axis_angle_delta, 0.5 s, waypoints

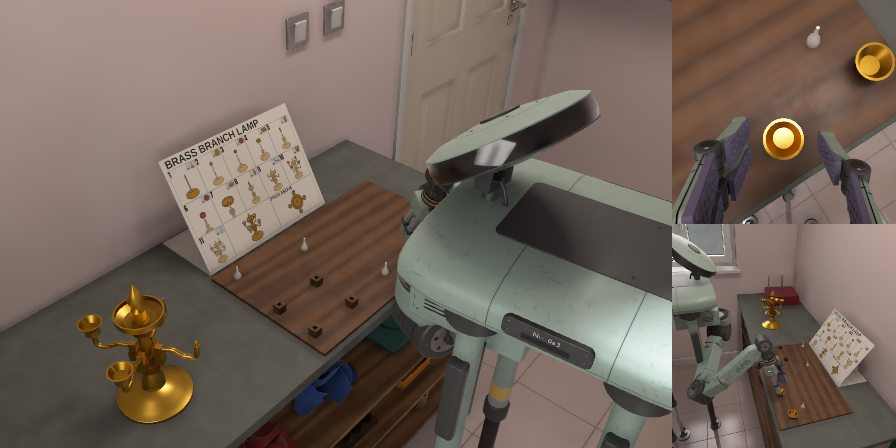R 448 -382 905, 29 -23 -93, -62 -78 0, 60. Base. Camera -133 840 1903, 45 -67 -59, -82 -57 2

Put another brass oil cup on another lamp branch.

position: 0.1 0.1 -4.0; rotation: -0.29 0.91 -0.31 0.2
base: 0.0 0.0 0.0
